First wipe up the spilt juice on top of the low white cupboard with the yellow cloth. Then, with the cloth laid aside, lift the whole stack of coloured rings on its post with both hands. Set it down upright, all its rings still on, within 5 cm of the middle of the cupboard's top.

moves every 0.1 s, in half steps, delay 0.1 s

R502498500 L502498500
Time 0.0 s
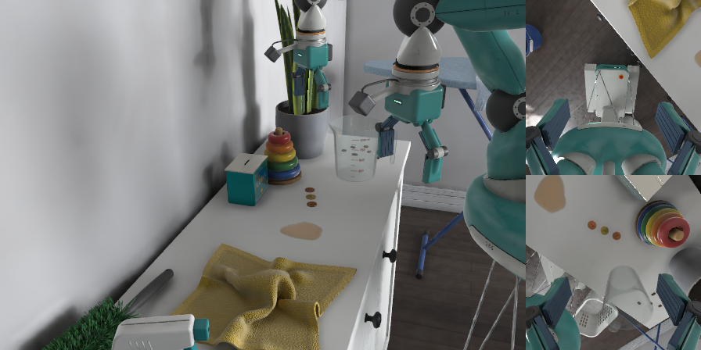C526 R524596552500600500457500590096e595526558 L553589443500600500456500590096e624531433

R498502488 L501506490
R491506464500498502500 L500518472
R482514437497498504500 L500526460
R478518414497496506500 L500526460
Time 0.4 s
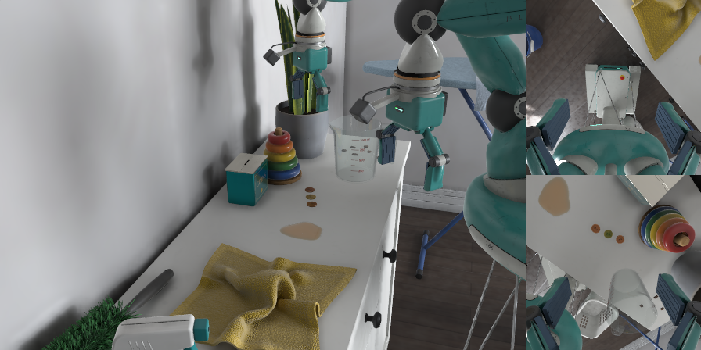C526 R523598547499600500456500590096e594526557 L553591439500600500456500590096e624532432

R475522402495496507500 L500518474
R474524397495496507500
R472524395495496507500
R470524395495496507500
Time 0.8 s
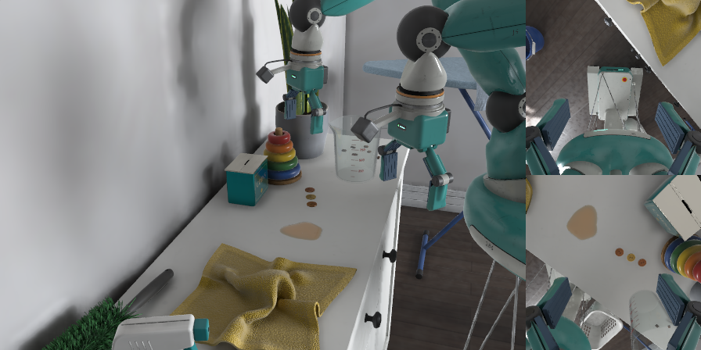C526 R518603526495600497454500589096e588527551 L553595435500600501456500590096e624532429

R472524395495496507500
R472524397495496509500
R472522397495496509500
R474522397495496507500
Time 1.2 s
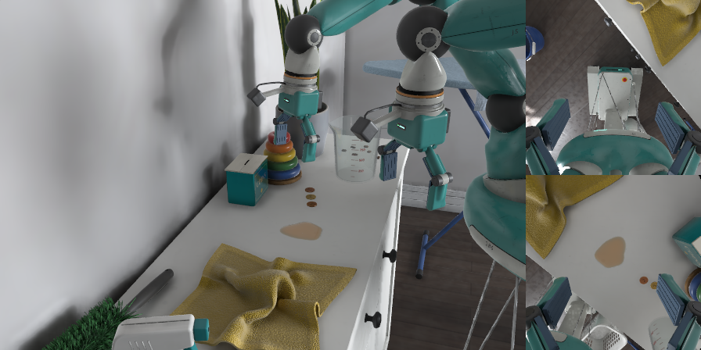C526 R512609504490599494451500587096e581531541 L553595435500600500456500590096e624532429

R474524397495496507500
R472528397495496507500
R472530397495496507500
R474530399497496506500
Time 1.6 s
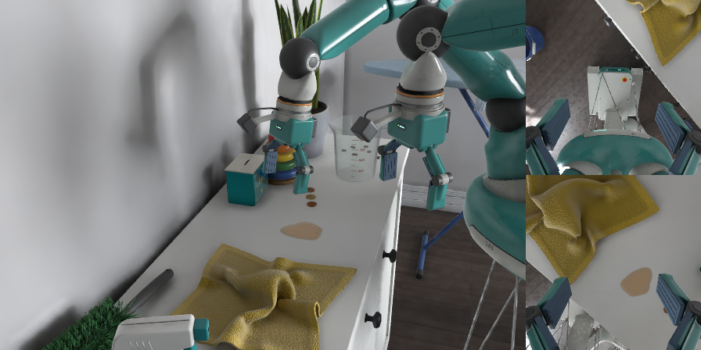C526 R506615481485598491448500586096e573538528 L553595435500600500456500590096e624532429

R474532399497498506500
R473536401497498506500
R475538404497498506500
R476536408497498506500
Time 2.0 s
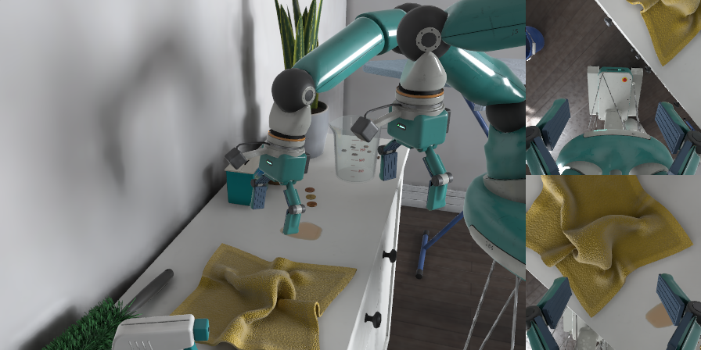C526 R501623460482598489447500585096e567549512 L553595435500600500456500590096e625532429

R480530425497498506500
R485522445497498504500
R492510469
hold
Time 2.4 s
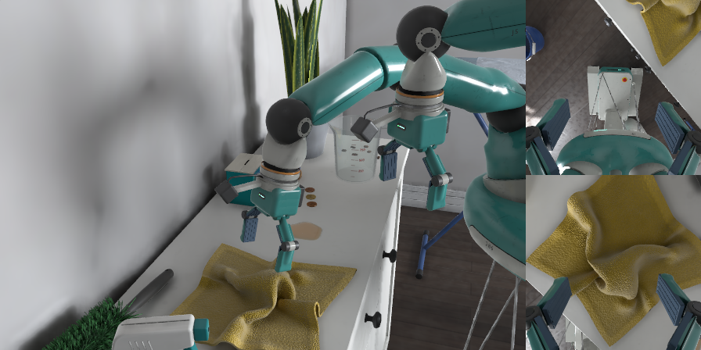C526 R497629445480597488446500584096e564564499 L553595435500600500456500590096e624532429

hold
R500496502
hold
hold
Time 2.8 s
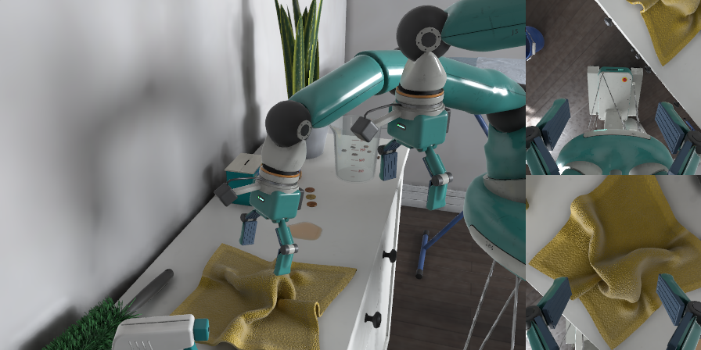C526 R497629444480597487446500584096e564565497 L553595435500600500456500590096e624532429

hold
L502496500
R502494502 L502494500
hold
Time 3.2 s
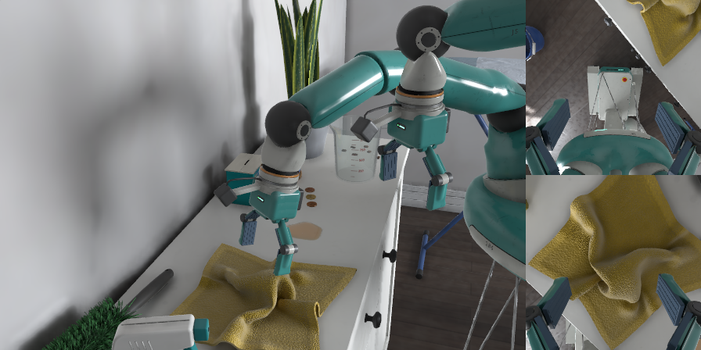C526 R497629445480597487446500584096e564566497 L553595435500600500456500590096e624532429

R502494502
hold
hold
R502516500
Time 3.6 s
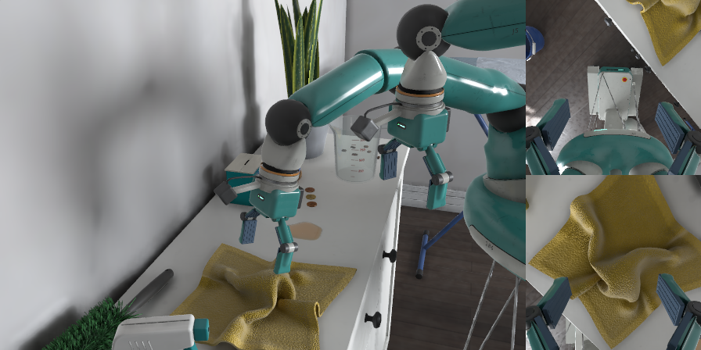C526 R497629445480597487446500584096e564565498 L553595435500600501456500590096e625532429

R504536501
R504554503 L502498502
R504558503
R504552503
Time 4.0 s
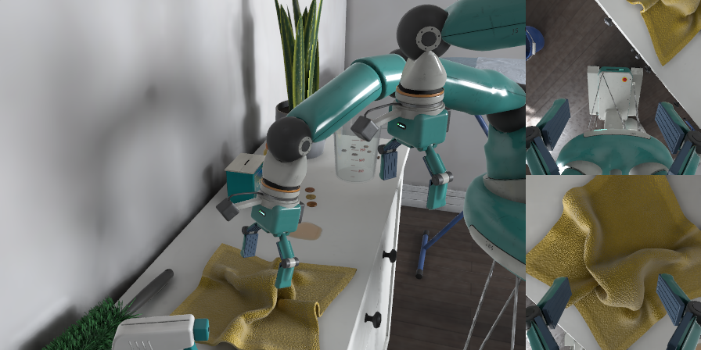C526 R497638445480597487446500584096e563566498 L553595435500600501456500590096e625532429

R504540503 L502496500
R502532500
R502524500
R500512500
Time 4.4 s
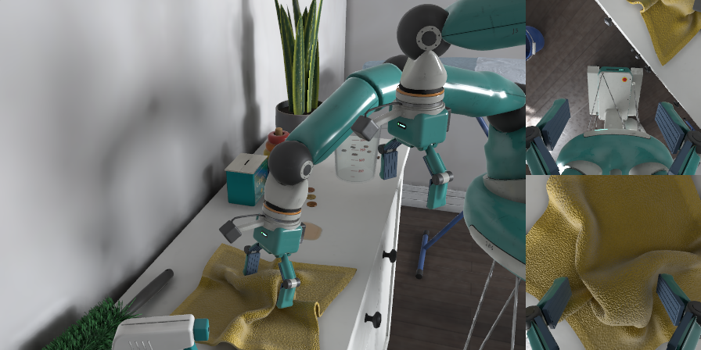C526 R498647445480597487446500584096e562570498 L553594435500600500456500590096e625532429

hold
hold
R502496500500500500460
R502496500500500500460
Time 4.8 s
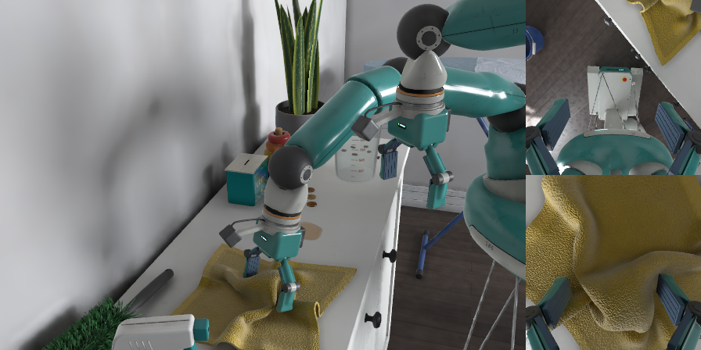C526 R498648445480597487446500584096e562571498 L553594435500600501456500590096e625532429

R502496500500500500460
R502496500500500500460
R502498500500500500490
R502498500500500500490
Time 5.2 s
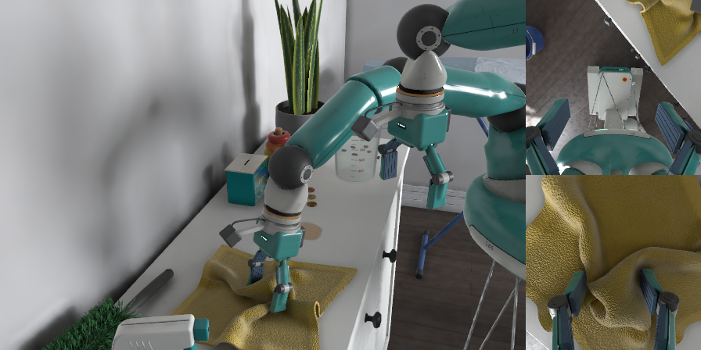C526 R498648445480597487446500584056e562571498 L553594435500600501456500590096e625532429

R502498500500500500490
R502496500500500500490
R500496500500500500490
R500496500498500500490
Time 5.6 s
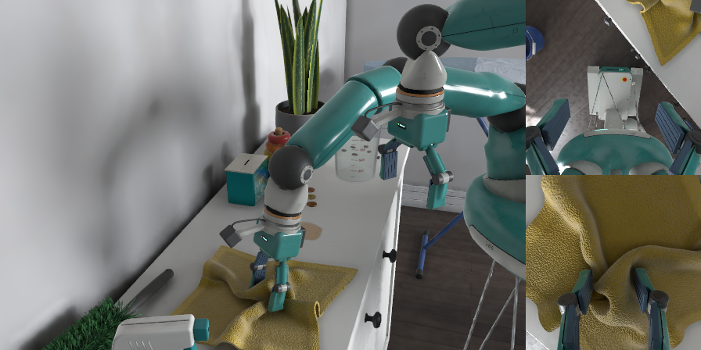C526 R498648445480597487446500584049e562571498 L553594435500600501456500590096e625532429

hold
R502496502500500502490
R502496502500500502490
R502496500500500500490
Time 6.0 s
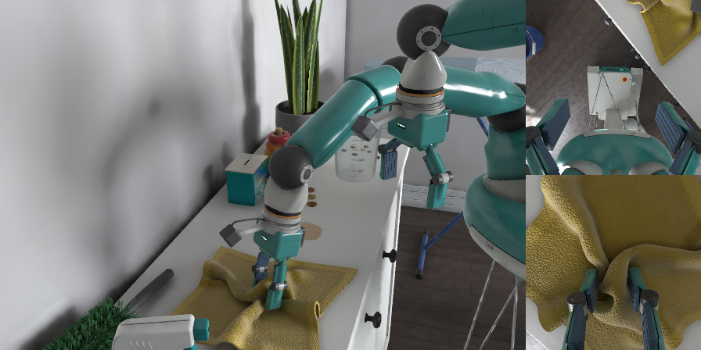C526 R498648445480597487446500584033e562570498 L553594435500600501456500590096e625532429

R500496500500500500490
R500498500500500500490
R502498500500500500490
R502498500500500500492
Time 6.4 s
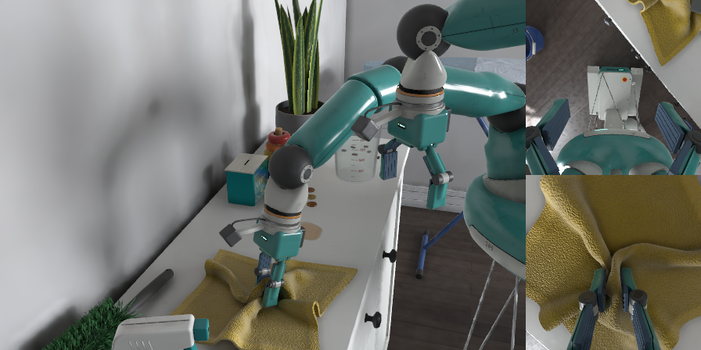C526 R498648445480597487446500584015e562570498 L553594435500600501456500590096e625532429

R502496500500500500493
R500496500500500500494
R502494500500500500495
R502476502500500500495
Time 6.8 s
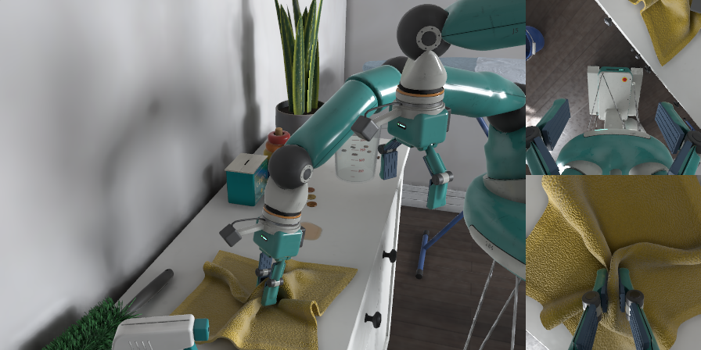C526 R498648445480597487446500584010e562570498 L553594435500600501456500590096e625532429

R501452504500500500495
R503424508
R506412513
R512414530
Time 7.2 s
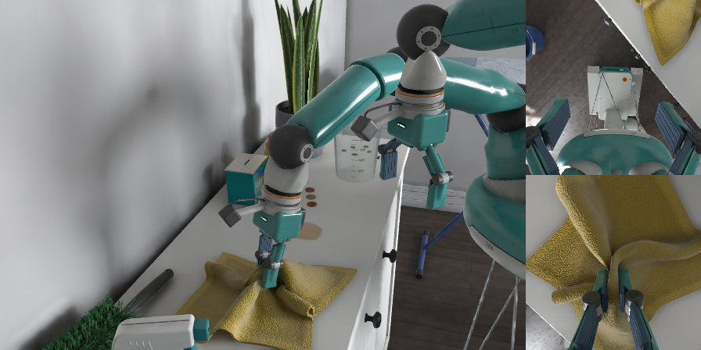C526 R498637446480597487446500584010e563566499 L553595435500600501456500590096e625532429

R518430543
R518450545
R515468536
R507484519
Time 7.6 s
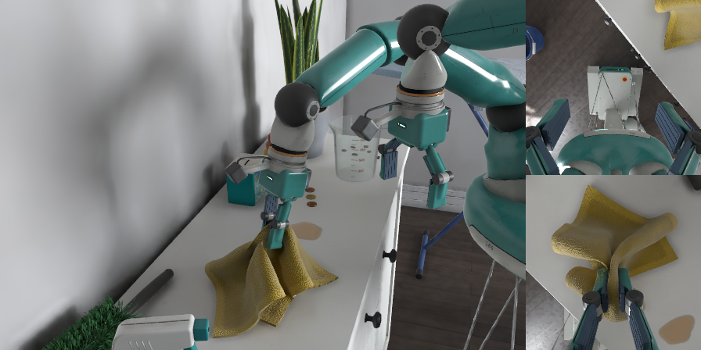C526 R501624454480597487446500584010e566553507 L553594435500600501456500590096e625532429

hold
hold
hold
R502496500
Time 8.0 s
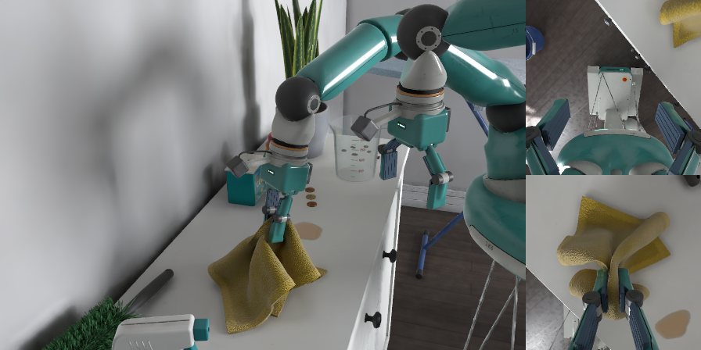C526 R501623456480597487446500584010e567551509 L553595435500600501456500590096e625532429

hold
hold
R502496500
hold
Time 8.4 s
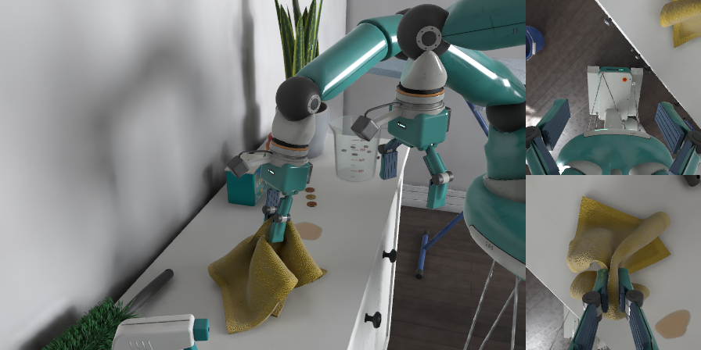C526 R501623456480597487446500584010e567551509 L553594435500600501456500590096e625532429

hold
hold
hold
hold
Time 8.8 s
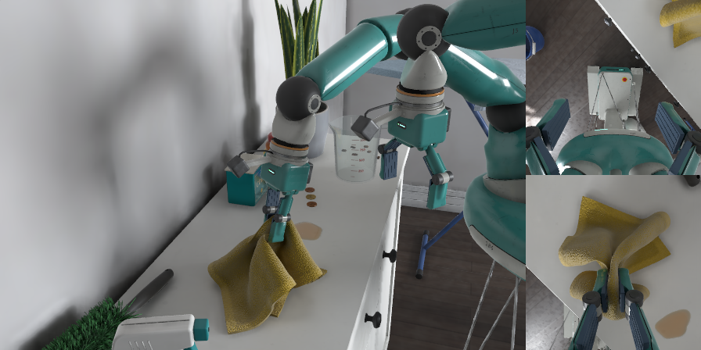C526 R501623456480597487446500584010e567551509 L553594435500600501456500590096e625532429

hold
hold
hold
hold
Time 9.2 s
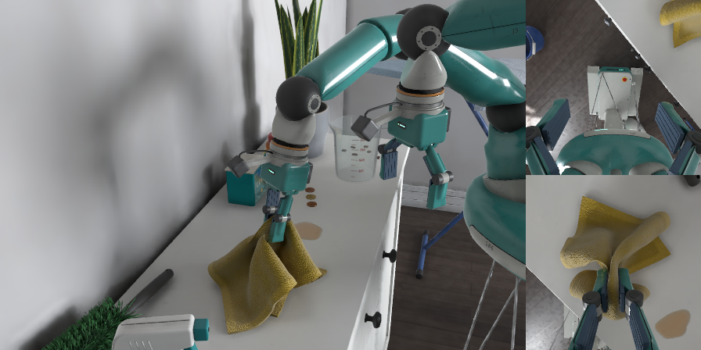C526 R501623456480597487446500584010e567551509 L553594435500600501456500590096e625532429

hold
R507500523500506498500
R511504550503512494500
R515508579503520490500
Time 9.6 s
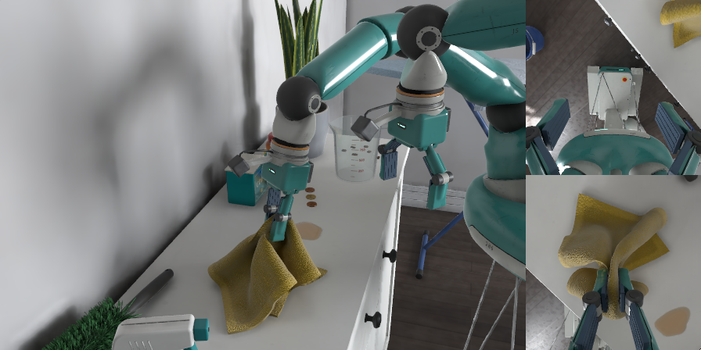C526 R502623459481597488448500585010e567550510 L553595435500600501456500590096e625532429

R519512596506524487500
R522514604506526485500
R522516604506526485500
R520526592506524489500
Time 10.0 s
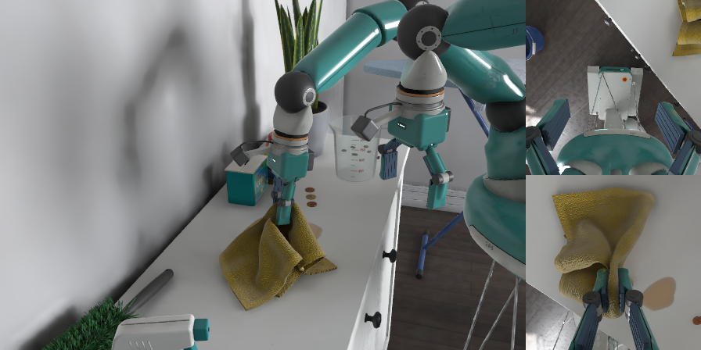C526 R506627479488599494464501593009e568545521 L553594435500600501456500590096e625532429

R518540577505518491500
R516556557
R514568544502504498500
R515570538
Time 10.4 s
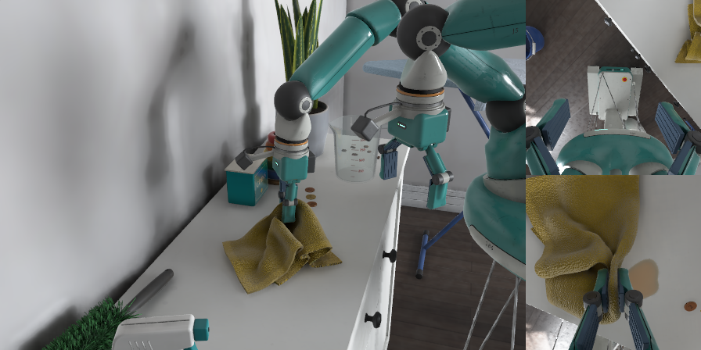C526 R509637494493600498473501596009e567545529 L553594435500600501456500590096e625532429

R516560543
R522536558
R529512571
R534498575
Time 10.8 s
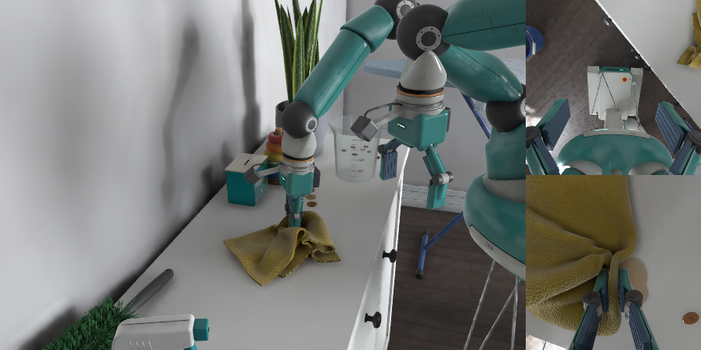C526 R512648504493600498474500597009e565547534 L553595435500600501456500590096e625532429

R539498566
R549500539
R557498508
R552498477
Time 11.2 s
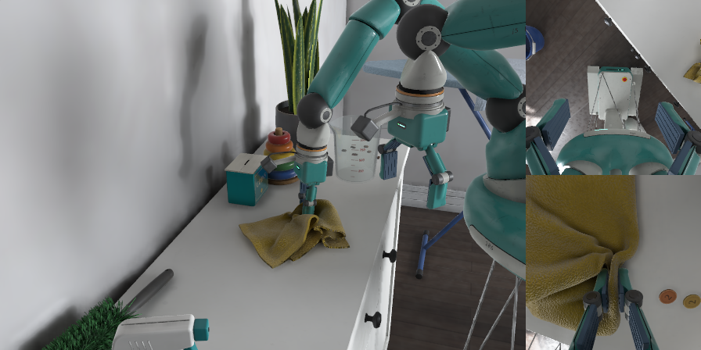C526 R520648515493600498474500597009e570541543 L553594435500600501456500590096e625532429

R533498452
R504500430
R479500420
R456498435
